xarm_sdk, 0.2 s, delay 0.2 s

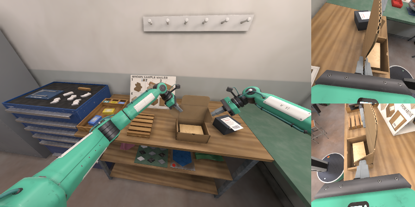R 686 -263 177, 0 71 -71, 100 0 0, 0. L 721 -69 159, 1 -70 -71, -100 -2 1, 2. Base. Camera 146 12 592, 82 13 -56, 15 -99 0
right.set_servo_cartesian([685.8, -263.5, 177.4, -180.0, -45.1, 89.8])
right.set_gripper_position(0)
left.set_servo_cartesian([721.2, -69.3, 159.1, 179.6, -44.4, -88.4])
left.set_gripper_position(19)
base.move(0.0, 0.0, 0.0)

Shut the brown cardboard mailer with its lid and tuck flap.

right.set_servo_cartesian([725.2, -276.6, 240.6, -180.0, -45.3, 89.8])
left.set_servo_cartesian([720.7, -69.5, 159.9, 179.7, -44.5, -88.4])
left.set_gripper_position(2)
